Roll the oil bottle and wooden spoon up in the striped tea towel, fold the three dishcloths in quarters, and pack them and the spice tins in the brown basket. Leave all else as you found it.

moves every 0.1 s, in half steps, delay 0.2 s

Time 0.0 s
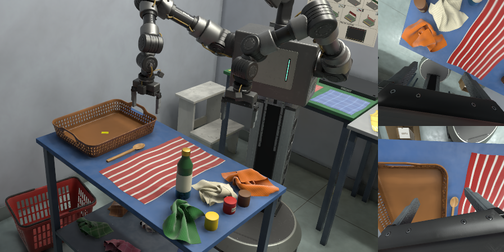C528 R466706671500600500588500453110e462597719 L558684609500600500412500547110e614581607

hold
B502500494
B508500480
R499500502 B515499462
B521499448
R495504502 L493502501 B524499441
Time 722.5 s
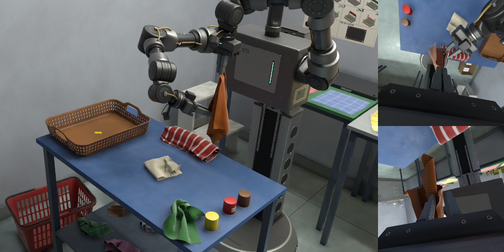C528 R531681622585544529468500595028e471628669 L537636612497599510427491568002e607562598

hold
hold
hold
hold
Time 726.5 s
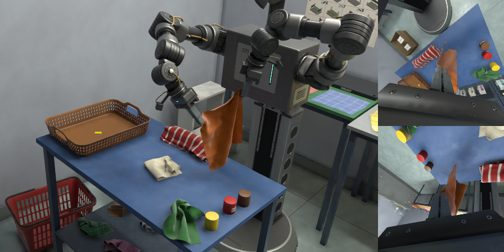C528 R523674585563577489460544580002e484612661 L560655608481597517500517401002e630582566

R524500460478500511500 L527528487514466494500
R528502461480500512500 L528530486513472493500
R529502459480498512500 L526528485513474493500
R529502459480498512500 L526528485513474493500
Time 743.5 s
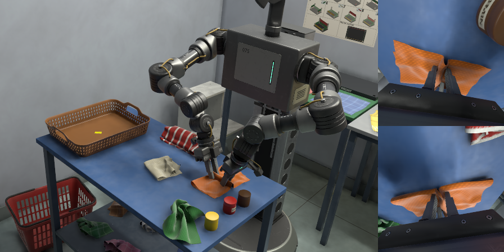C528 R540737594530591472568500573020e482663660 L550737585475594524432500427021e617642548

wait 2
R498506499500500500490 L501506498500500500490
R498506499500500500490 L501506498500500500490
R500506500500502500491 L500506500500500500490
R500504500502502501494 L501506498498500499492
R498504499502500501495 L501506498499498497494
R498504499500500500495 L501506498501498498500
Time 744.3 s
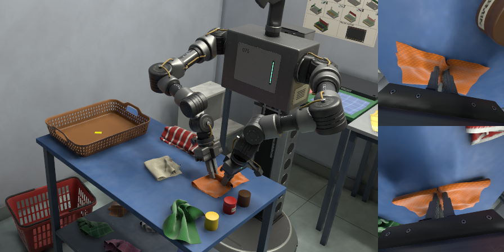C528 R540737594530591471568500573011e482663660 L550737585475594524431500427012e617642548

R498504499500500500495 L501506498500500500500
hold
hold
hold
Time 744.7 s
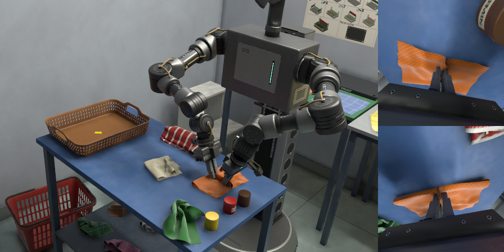C528 R540737593530591472569500573009e482663660 L549737585475594523432500427005e617642548

L503504499
hold
L501506498
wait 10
L501504498
hold
hold
L501506498
hold
hold
hold
hold
hold
L501504498
hold
hold
L501506498
R499504502
hold
hold
hold
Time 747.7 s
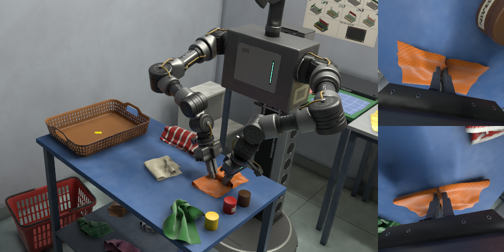C528 R540737593530591472568500573009e482663660 L550737585475594523432500427005e617642548

L501504498
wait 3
L501506498
hold
hold
R500506500
hold
R500504500 L501504498
hold
hold
L501506498
hold
hold
R497504501
hold
hold
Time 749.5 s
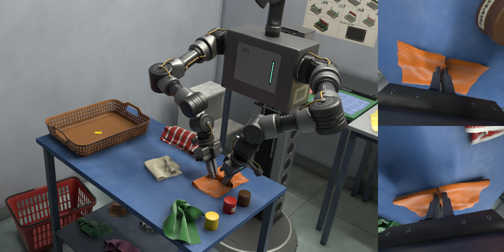C528 R540737593530591472568500573009e482663660 L550737585475594523432500427005e617642548

L500500500500500500500
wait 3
R500504500
L498502499500500500505
hold
hold
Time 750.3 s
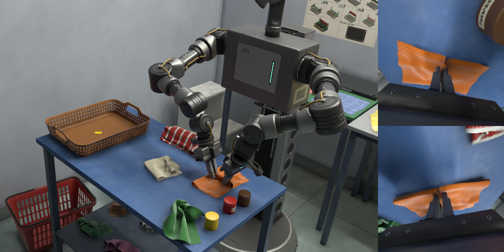C528 R540737593530591472568500573009e482663660 L550737585475594523432500427005e617642548

hold
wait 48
L501502498500500500495
L501502498500500500495
hold
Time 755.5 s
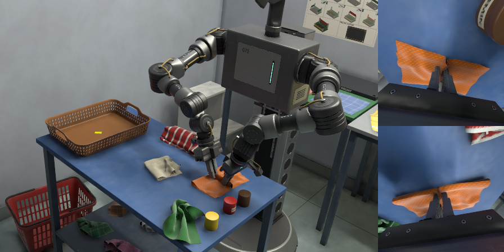C528 R540737593530591472568500573009e482663660 L549737585475594523432500427010e617642548

L500502500
hold
hold
L500502500500500500490
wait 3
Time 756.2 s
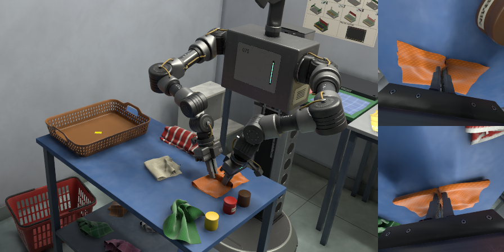C528 R540737593530591472568500573009e482663660 L549737585475594523432500427004e617642548

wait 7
R497494501 L501494498
R497484501 L503486499499500497500
R500478500 L502480501
R499476502 L502474501
R499470502 L500468500
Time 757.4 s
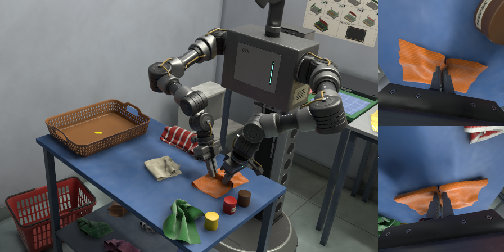C528 R540735593530591472568500573009e482662660 L550735584475594523432500427004e618641548

R499464502 L500464500
R499462502 L500462500
R499462502 L500462500
R498460499 L500462500
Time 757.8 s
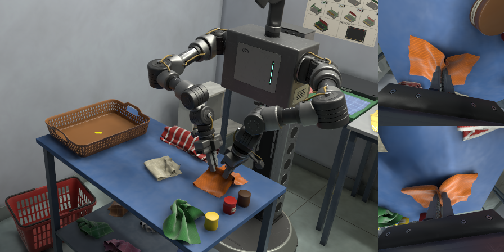C528 R540728594530591472569500573009e481658660 L550728584475594523432500427004e618636547

R499464502 L499464502
R499478502 L499478502
R500492500 L500492500
hold
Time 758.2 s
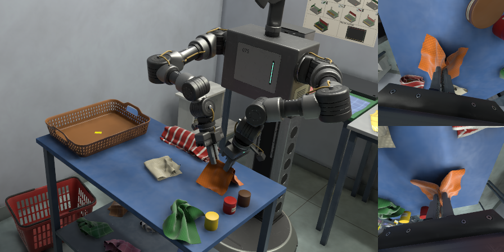C528 R540720594530591472568500573009e480653659 L550720585475594523432500427004e620631548

hold
hold
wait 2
R497484501 L497484501499500502500
R496468500499500502500 L496466500498500504500
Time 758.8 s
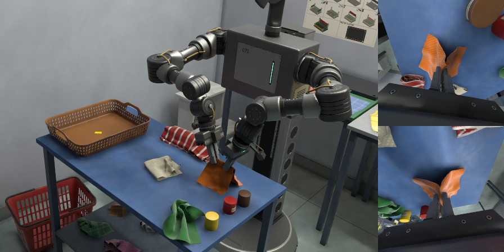C528 R540720594530591472568500573009e480653659 L550720585476594523432500427004e620631548

R493458501498500504500 L494456499496500503500
R495458502497500505500 L495458502496500503500e502464505
R495460502496500503500 L495460502496500503500
R491464500496500503500 L491462500496500503500
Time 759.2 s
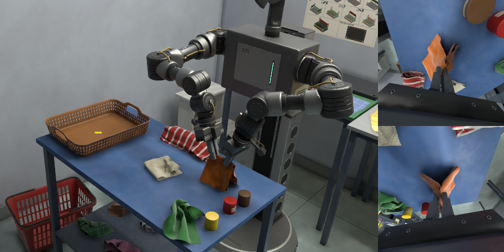C528 R539714593529591471569502573009e480649659 L549714584474594522432498427004e621627548

R471472496494500506500 L471470496494500506500
R448482495491500509500e475476521 L451482494491500509500
R439488495491500509500 L439488495490500510500
R437490495490500510500 L437488495490500510500
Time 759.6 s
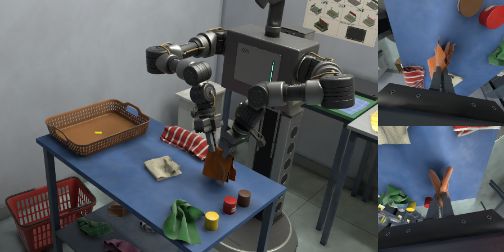C528 R536706593525591468568506573009e478643660 L546706584471594519432493427004e620621549

R439488495490500510500 L438488494490500510500
R439488495490500510500 L440488493488500509500
R439488495490500510500 L439488495488500509500
R438490494490500510500 L438490494490500510500
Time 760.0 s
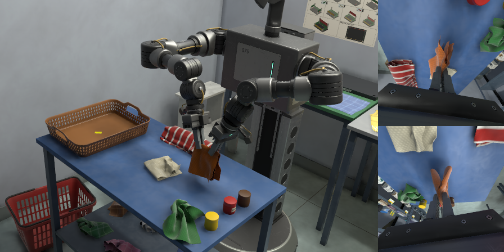C528 R523704592519590461568517572009e472640666 L532704583464593512432483428004e611620552

R432496486488500509500 L432496486490500510500
R427502479489500508500 L429502480490500510500
R425506475491500509500 L425504475490500510500
R425506475490500510500 L425506475490500510500
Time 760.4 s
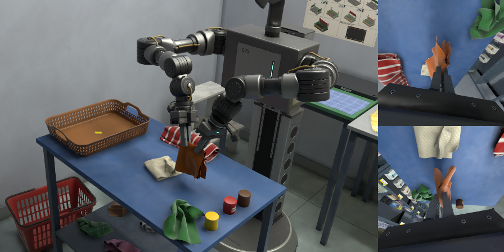C528 R509702590513588454566527570009e467640672 L519702581458591505434473430004e602620555

R424506477490500510500 L425504475487500511500
R425504478490500510500 L426504476487498511500e455506526
R424504477488500509500 L425506475490498510500
R425504475488502509500e489502517 L426504476490500510500
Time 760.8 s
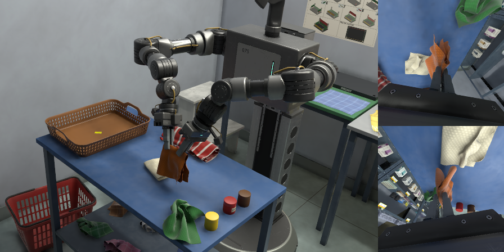C528 R493703585507585448563536568009e464642677 L502703576452588498436463433004e592623559

R425506475490502510500 L426506476490500510500
R425504475490500510500 L425504475489500512500
R426504476490500510500 L425504475487500511500
R425504478488500509500 L425504475488500509500
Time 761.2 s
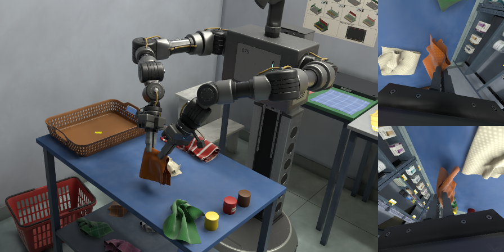C528 R476705579501581442561546565009e462643680 L486705571446584492439454435004e581626566

R424504477488500509500 L425506475490500510500
R424506477490500510500 L425506475490500510500
R427506475490502510500 L425506475490500510500
R429504476490502510500 L429504476490500510500
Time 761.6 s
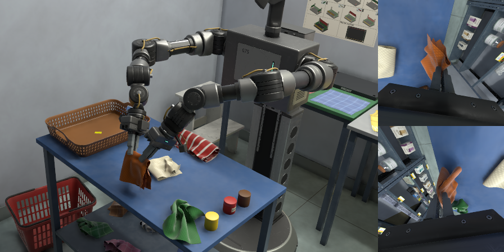C528 R460706574496576435557555561009e462645681 L469706565440579486442445439004e571632574

R441502482491500509500 L442504480491498509500
R457502486492500507500 L456504485492498507500
R465502488494500506500 L465508486493498505500
R467502489495500504500 L468506487494500506500e460560583
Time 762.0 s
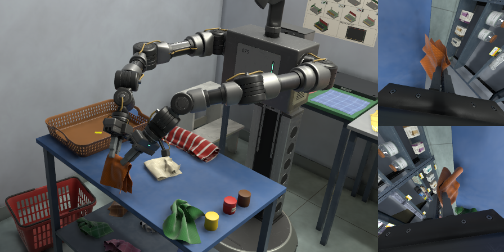C528 R445707569490571430553563557009e463648678 L455707561435574481446438443004e559641588

R477500492 L476496494e473544563
L489494499496500503500e490518527
hold
hold
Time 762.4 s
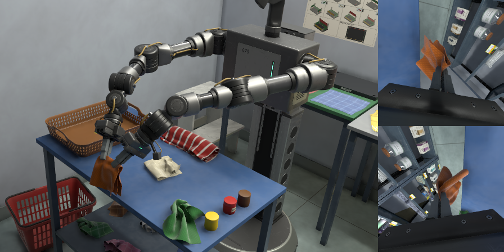C528 R438707567489569428551566555003e465649676 L448707559432570478449434445004e552651602

hold
hold
hold
hold
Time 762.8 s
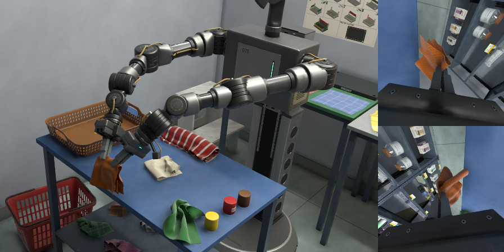C528 R438707567488568428551566555003e465649676 L448707558432570478449433446004e552651603

hold
hold
hold
hold
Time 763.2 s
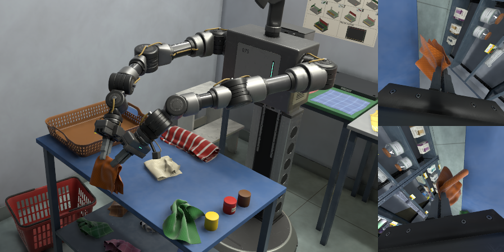C528 R438707567488568428551566555003e465649676 L448707558432570478449433446004e552651603

hold
hold
hold
hold
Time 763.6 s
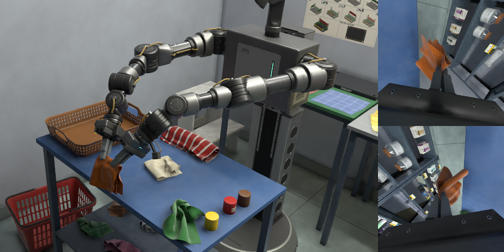C528 R438707567488568428551566555003e465649676 L448707558432570478449433446004e552651603

hold
R499504502 L500504500
R501524503499500502500 L502524501
R503544506 L505548503e506524494
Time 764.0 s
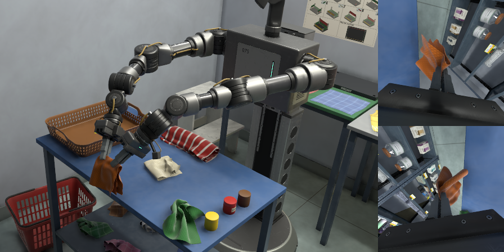C528 R438707567488568428551566555003e465649676 L448707558432570478449433446004e552651603

R511538513500502500500 L512544507502498501500
R517516518 L518518517
R521502525 L521494525500502500500e531458435
R523498526 L523494526498502499500e526474452
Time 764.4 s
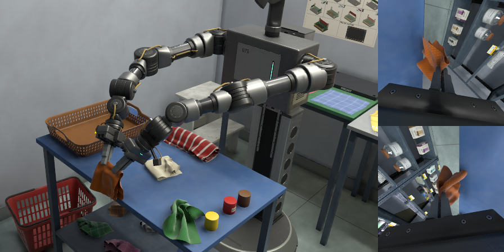C528 R439714568488568428551567554003e464653678 L449715559432570478449433445004e553653600

R527502530e480498537 L527498530e527478453
R536508540e476502544 L537506540e534474453
R539512541e479504543 L541510542
R535516537501500498500 L536512535503500499500
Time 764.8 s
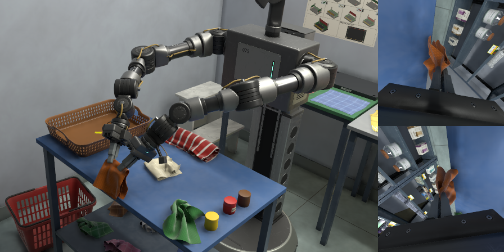C528 R444715574487568428551567554003e460654685 L454715565432570477449433446004e560646588

R530520532502498496500 L530518532505500496500
R528522529505500496500 L528522529505500496500
R524524527506500494500 L525524525506500494500
R522526523508500493500 L523526524508500493500
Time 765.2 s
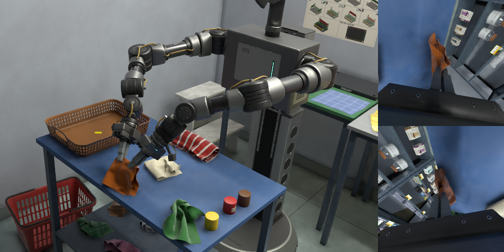C528 R452718582488569428552566554003e457655693 L461718573433571478449435445004e565643580

R520526522509500491500 L520526522509500491500
R521528520510500490500 L520528522510500490500
R517528518513500489500 L517528518511502488500
R515526515513498489500 L515526515513502489500
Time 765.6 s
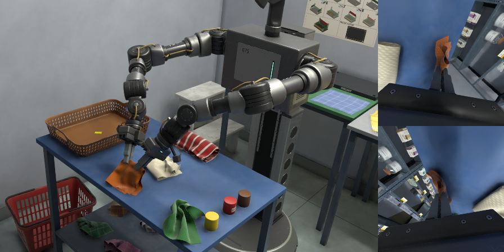C528 R457723587492573432555560558003e456657695 L466723578437575482445440441004e566644579

R513524514513500489500 L513524514514500487500
R513526514514500487500 L511524513514500487500
R509518509510500490500 L509518509510500490500
L504508505
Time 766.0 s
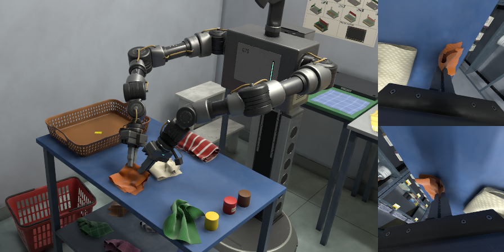C528 R460729591498579439560550563003e457658694 L470729582443582490440451436004e565647580

hold
R500498500502500501500
hold
hold
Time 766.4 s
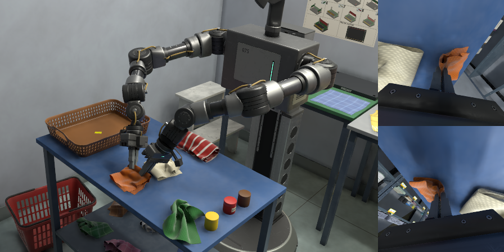C528 R461732592502582442562544565003e458659692 L471732583447585494438457434004e564648581

hold
R502502501502500496515 L502504501501500498514
R504506502506500494500 L504506500505500496500
L503506499
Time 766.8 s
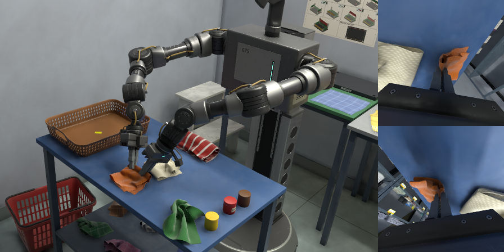C528 R461732592502582443562544565003e458658692 L471732583447585494438457434004e564648581

L500502500
hold
R501496503 L501496503
R504486505 L504486505
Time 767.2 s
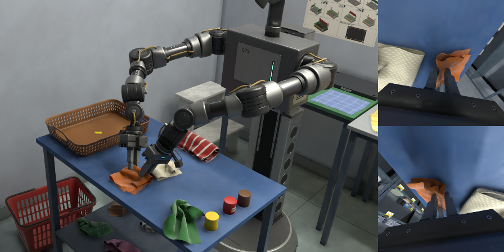C528 R461732592504583445563541566018e458658690 L471733583449586496437459434018e564648582

R508476506503498499500 L508474506501500498500
R509470509504498497500 L508468506504500497500
R509468509e494476503 L509470509
R509468509502500496500e494474503 L509470509502500496500
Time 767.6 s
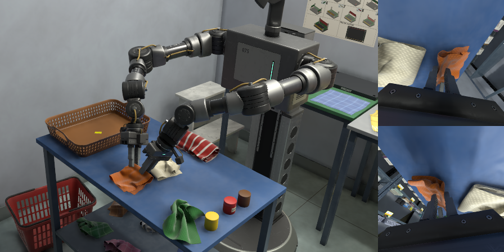C528 R463729593505584446563540567018e458657691 L472729584449586496437460433018e564646581

R508468511504500497500 L511468508502498496500
R504460522507500499500 L522460493503496495500
R503452533509500500500 L535450478500496491500
R502446538511500501500 L541448470501494489500
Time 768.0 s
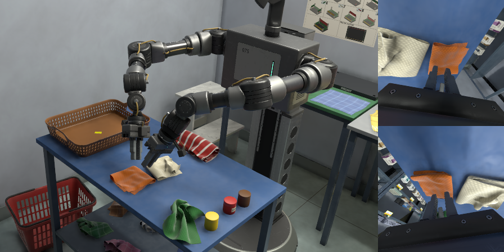C528 R464722596506585448563537568018e457652692 L474722586451587497437463432018e566641579

R503446540512500502500 L542446473502494488500
R502448539512500502500 L540446472500494487500
R503450540510498499500 L540450467500494487500
R511452538505494491500 L542464452498496487500
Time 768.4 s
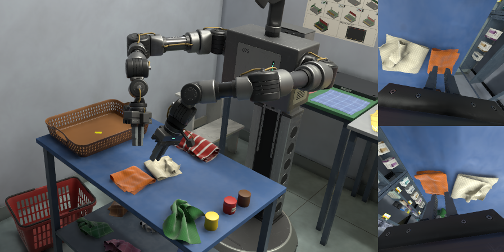C528 R464711604505589455563533571018e455643696 L483711580458591496437468429018e570631575

R523458537501492485500 L542476439495498488500
R528460537499490481500 L543482428493498487500
R528460536498490478500 L543482428492498489500
R528460537496490478500e489490546 L543482428492498489500
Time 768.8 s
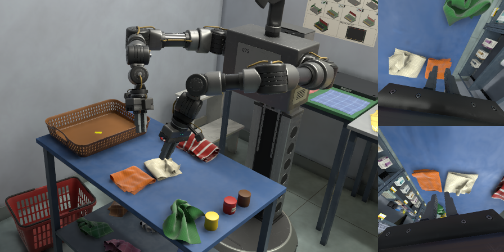C528 R468701612513590457562526574018e453637702 L492704569467594493436472428018e574624572

R528460537496488478500 L542484430493498487500
R528458537497488480500 L543482428493498487500
R525462534497490480500 L540484433492498489500
R518478521 L527490458
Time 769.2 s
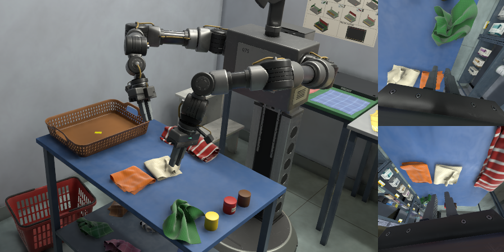C528 R474692620530585457560518578018e450635711 L501700553475596487435474429018e578620570

R507494508500498496500
R502500501501498498500 L501500498
hold
hold
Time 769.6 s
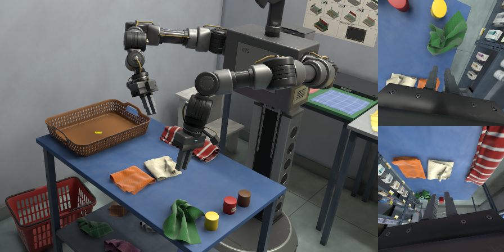C528 R476688624538582457558515580018e450635716 L506698546479596484435474429018e579618569

L497508496504474502510
L498516492504446505500
L497520489505436507500
L498520487504434509500
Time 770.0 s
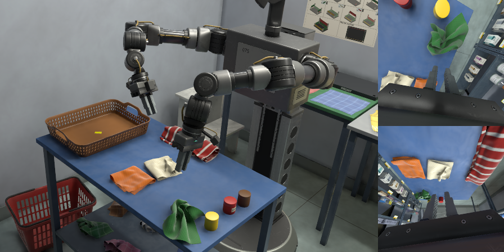C528 R477688624538582458558515580018e450635716 L505699545480597483445475421021e578619570

L498520487504434509500
L499520488503434511500
R500498500 L498520487502434513500
L497520489502434513500
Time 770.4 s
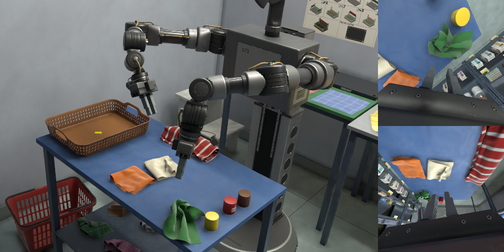C528 R476688624538582458558515580018e450635716 L505704542484596478491476403028e575625572

L497520489502436513500
L497520489501436514500
L498520487499436515500
L498520487499436515500
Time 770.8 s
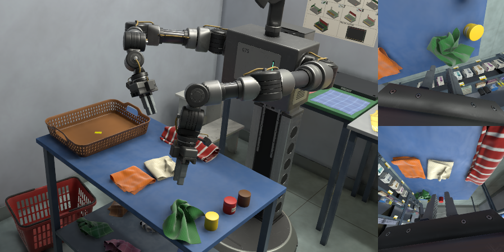C528 R476688624538582458558515580018e450635716 L504708540487595472539479410028e571631574

L498520487499434518500
L497518489499436518500
L498518487499436520500
L497520489499436520500
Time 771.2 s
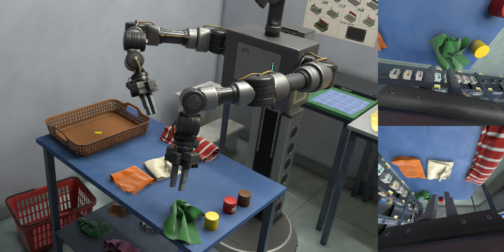C528 R476688624538582458558515580018e450635716 L504712537490594466579487440028e567636577

L498520487496438520500
L497522489496442520500
L498530487498464512500
L499536486
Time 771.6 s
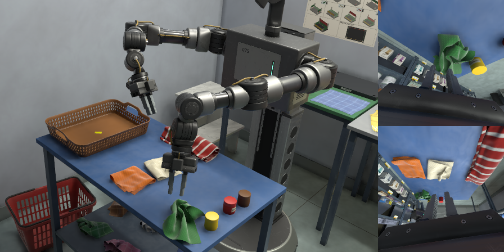C528 R476688624538582458558515580018e450635716 L503717534493592461599500483028e563642583

L495532484e472538548
L495528484e488532527
L500532484
L504538484
